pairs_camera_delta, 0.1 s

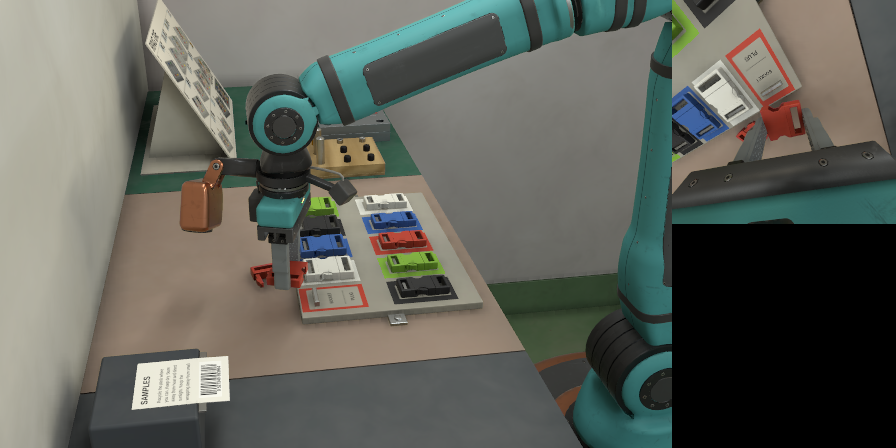R -67 62 1060, 1 89 46, -18 46 -87, 49. Camera 614, -1 -88 -47

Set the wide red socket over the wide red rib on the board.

position x=+17 y=-2 z=+2 rotation rx=+0.2 ry=+19.9 rz=+10.5 grip=-9
